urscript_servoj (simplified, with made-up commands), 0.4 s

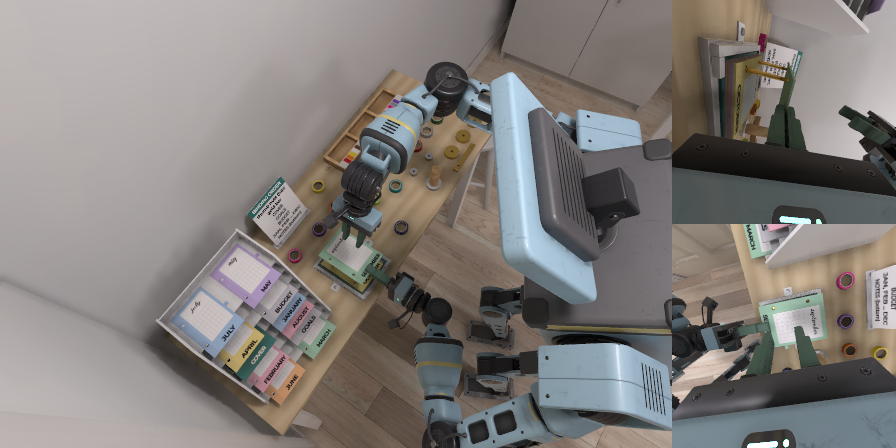R joints 126 24 -94 91 -82 74 2, 545 -41 214, 11 23 -97, 91 -42 0, 30. L joints 66 28 -88 110 128 58 7, 499 -13 83, 89 -45 0, 0 2 100, 2. Torso joints 413. Base. Camera 417 404 1224, 16 -42 -89, -98 -18 -9
right: servoj([2.1908, 0.4186, -1.6491, 1.5908, -1.4280, 1.3001, 0.0320])
right: rq_move(186)
left: servoj([1.1574, 0.4846, -1.5435, 1.9246, 2.2311, 1.0044, 0.1200])
left: rq_move(250)
set_torso([0.413])
set_base([0.000, 0.000, 0.0000])

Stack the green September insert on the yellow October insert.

right: servoj([2.1903, 0.4177, -1.6491, 1.5884, -1.4277, 1.3003, 0.0303])
left: servoj([1.1309, 0.4768, -1.5485, 1.8653, 2.2330, 0.9682, 0.1461])
left: rq_move(248)
set_base([0.000, 0.000, -0.0001])
